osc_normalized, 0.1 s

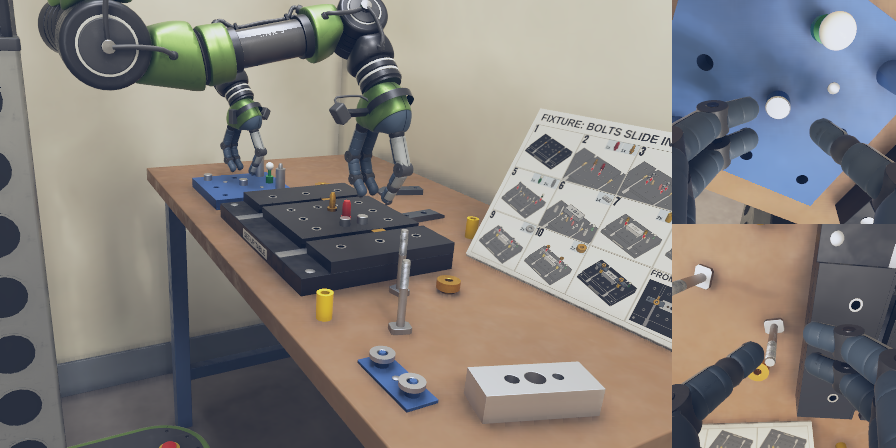R 381 -300 172, 0 0 -100, -17 99 0, 26, tips 0 -22 146, 12 21 146, -12 21 146. L 379 270 69, 0 0 -100, 42 -91 0, 34, tips 0 26 145, 12 -25 146, -12 -25 146. Base. Camera -77 -1019 413, 45 83 -33, 88 -46 5

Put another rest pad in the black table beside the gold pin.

[0.000, 0.007, 0.002, -0.005, 0.001, 0.000, 0.58, 0.000, 0.000, 0.000, 0.000, 0.000, 0.000, 0.000, 0.000, 0.000, 0.000, 0.006, -0.002, -0.005, 0.001, 0.000, 0.47, 0.000, 0.000, 0.000, 0.000, 0.000, 0.000, 0.000, 0.000, 0.000, 0.000, 0.004, 0.000]
